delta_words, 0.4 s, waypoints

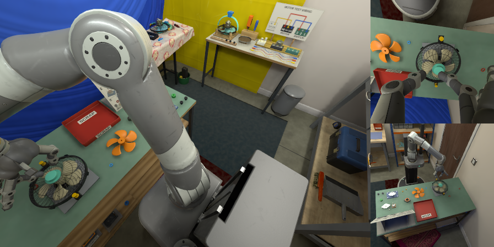R -510 513 175, -11 99 8, -53 0 -85, 28, tips 0 -27 176, 30 124 157, 0 24 178, -30 125 157. Base. Camera 777, 0 81 59, 100 0 0

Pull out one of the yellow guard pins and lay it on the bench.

R left 94 up 5 away 28 tipnear 3 ccw 2 tipleft 1 close 1t500500500i500500501m500500500r500500500 B500500500
